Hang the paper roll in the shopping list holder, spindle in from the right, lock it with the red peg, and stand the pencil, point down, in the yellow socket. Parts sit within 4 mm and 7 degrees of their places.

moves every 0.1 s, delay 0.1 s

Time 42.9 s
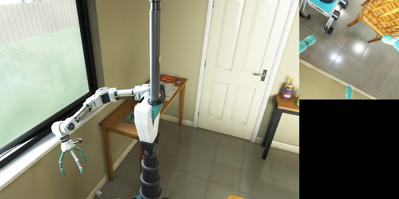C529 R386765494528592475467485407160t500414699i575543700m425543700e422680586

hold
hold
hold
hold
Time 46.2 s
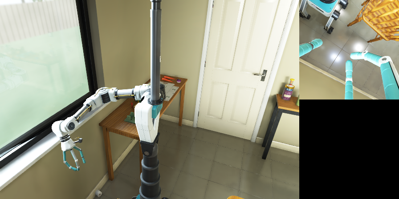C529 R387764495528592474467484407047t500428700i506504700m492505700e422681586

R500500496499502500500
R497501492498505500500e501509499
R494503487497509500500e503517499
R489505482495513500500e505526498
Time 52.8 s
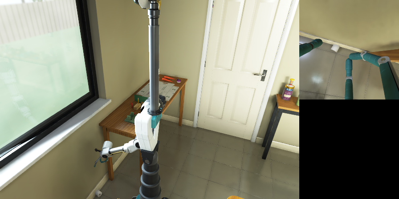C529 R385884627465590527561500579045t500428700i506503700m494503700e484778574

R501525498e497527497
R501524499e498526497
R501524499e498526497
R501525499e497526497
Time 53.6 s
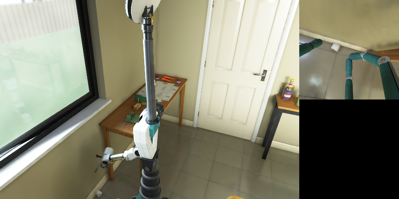C529 R385902626465590527561500579045t500428700i506503700m494503700e484796571

R501524499e498528497
R501524499e499529497
R501526499e498529497
R502527499e498528496
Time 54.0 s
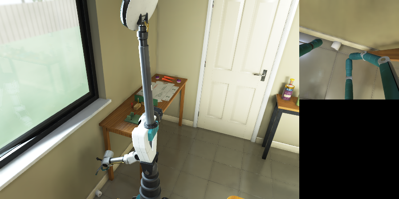C529 R386911626465590527561500579045t500428700i506503700m494503700e483806570

R501526500e498528496
R501524500e498528496
R500524499e498528496
R500525499e497528496
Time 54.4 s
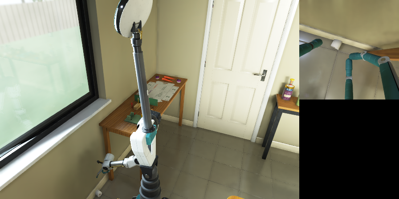C529 R386920626465590527561500579045t500428700i506503700m494503700e483816568

R501526499e497528496
R501526500e497528496
R501525500e497528496
R501526499e497528496
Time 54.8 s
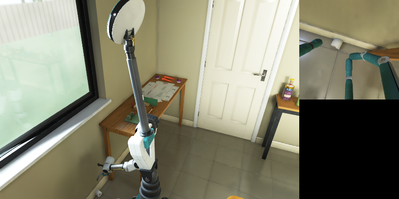C529 R386930626465590527561500579045t500428700i506503700m494503700e482825566

R501524499e497528496
R501524499e497527495
R500524499500500500500e496527495
R501524499e496527495
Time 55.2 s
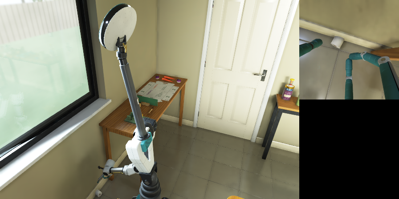C529 R386939626465590527561500579045t500428700i506503700m494503700e482835564

R500524500e496527495
R500523500e496527495
R499523500e495527495
R500524500e495527494
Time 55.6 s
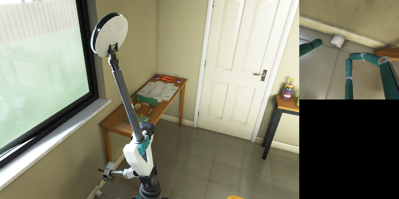C529 R386947626466590526561500579045t500428700i506503700m494503700e481844562

R500524500e495527494
R500525500e494527493
R499523500e493527492
R498521500e493527491
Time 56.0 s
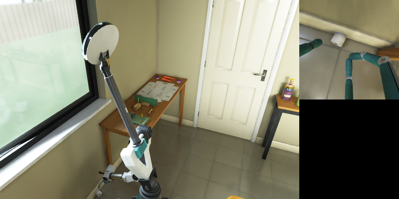C529 R386956626466590526561500579045t500428700i506503700m494503700e479853560

R498517501501500501500e494526491
R498513500e494520492
R499509500e493513492
R498504501e491506494
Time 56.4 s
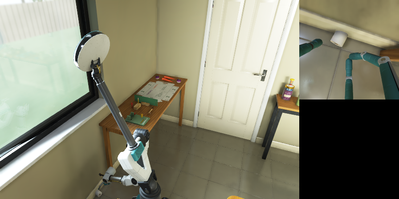C529 R385961626465590527561500579045t500428700i506503700m494503700e477861556

R499501501e492502496
Re494500498
hold
R501500499500500500500
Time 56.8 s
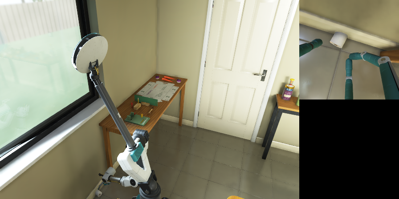C529 R385962627465590527561500579045t500428700i506503700m494503700e475861555

hold
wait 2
R502504499e493501496
R504513498500500499500e483504487
R505523498e475510481
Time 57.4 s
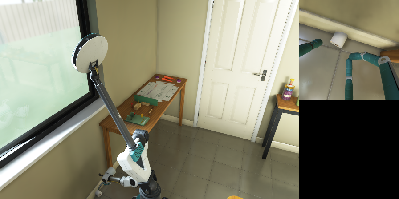C529 R385963627465590527561500579045t500428700i506503700m494503700e474861553

R504528498e478517484
R501526499e486522491
R498518501e494523496
R495508502501500501500e497517500
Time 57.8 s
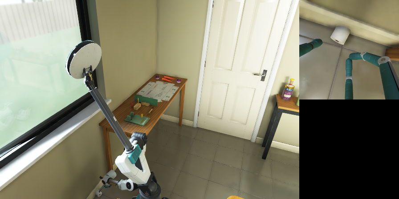C529 R386973626465590527561500579045t500428700i506503700m494503700e468868548

R495500502e498508501
Re498502502
hold
R501501499
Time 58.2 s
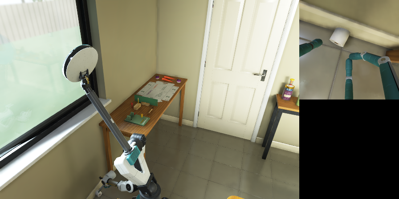C529 R385973627465589527561500579045t500428700i506503700m494503700e468870548

hold
hold
R495504502e500504511
R490509505e500508521
R483516509500500501500e499511534
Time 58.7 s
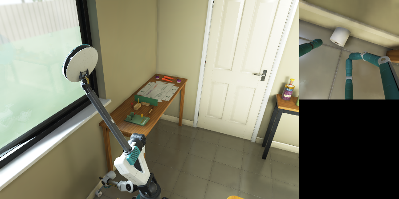C529 R384974627465589527561500579045t500428700i506503700m494503700e468871551

R479521510e496511541
R477524511e490509544
R479525511e482506539
R483525510
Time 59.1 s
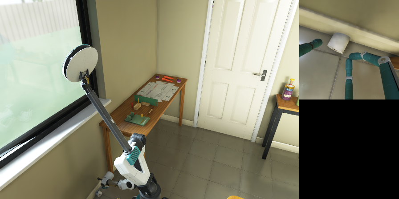C529 R376981630464589527561500579045t500428700i506503700m494503700e466874564

R487524508
R490524505
R493525503
R495523502
